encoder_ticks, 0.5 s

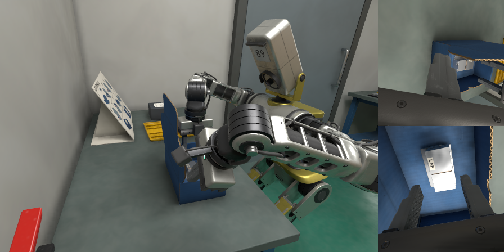R joints 111 -4 -92 66 -70 95 -21, 443 81 902, 1 0 -100, -100 -1 -1, 52. L joints 114 57 -94 65 128 -90 9, 527 319 978, 21 -58 -79, -16 -81 56, 0. Torso joints 218. Base. Camera 661 690 1269, -29 -87 -39, -95 30 3
3313,2005,997,2795,1257,3126,1812,52,3345,2697,978,2792,3506,1029,2156,0,218,0,0,2048

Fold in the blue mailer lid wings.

3333,2231,1058,3076,1179,3056,1564,25,3345,2697,977,2791,3506,1029,2155,0,218,0,0,2048
